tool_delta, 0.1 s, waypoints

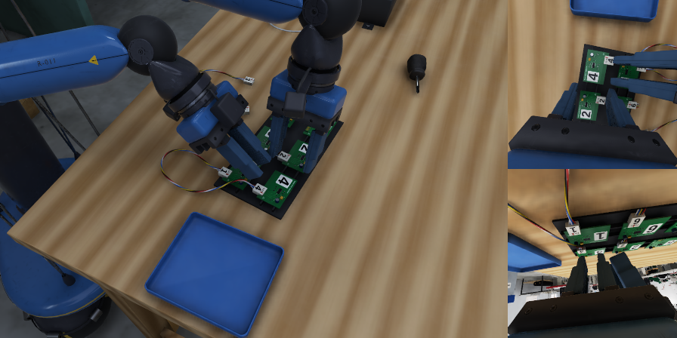R -2 457 360, 62 71 -32, 45 0 89, 20. L 55 460 380, -14 96 -23, -85 0 52, 50. Camera 506, -1 79 61, 100 1 0

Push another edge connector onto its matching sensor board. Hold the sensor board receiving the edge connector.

R509523488494500494503 L476500489500499500500
